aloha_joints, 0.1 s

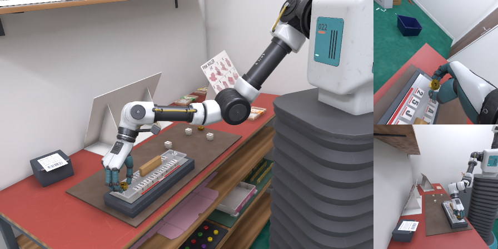R joints 33 9 68 31 -73 -42, 592 -238 87, 0 -1 -100, 80 60 -1, 29, tips 15 25 124, 24 69 125, 7 69 125, -10 41 60, -21 40 55. Torso joints 444. Base. Camera 641 618 637, -28 -87 -40, -94 33 -7
[0.577, 0.151, 1.192, 0.538, -1.280, -0.728, 0.30, 0.015, 0.025, 0.124, 0.024, 0.069, 0.125, 0.007, 0.069, 0.125, -0.010, 0.041, 0.060, -0.021, 0.040, 0.055, 0.444, 0.000, 0.000, 0.000]

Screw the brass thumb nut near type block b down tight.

[0.755, 0.186, 0.909, 0.723, -1.417, -1.173, 0.23, 0.015, 0.029, 0.124, 0.024, 0.066, 0.125, 0.007, 0.067, 0.125, -0.010, 0.040, 0.066, -0.021, 0.039, 0.060, 0.444, 0.000, 0.000, 0.000]
